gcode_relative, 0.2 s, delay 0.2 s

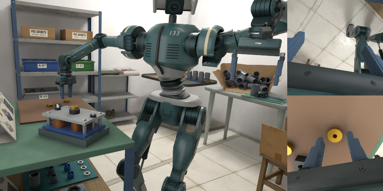R 246 -541 48, 0 0 -100, -100 -2 0, 42. L 293 425 279, 0 0 -100, 0 -100 0, 110. Base. Camera 1037 505 361, -82 -53 -22, -55 83 5

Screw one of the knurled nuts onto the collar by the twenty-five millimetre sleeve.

T1 G91 G1 X-0.2 Y-0.2 Z-10.4
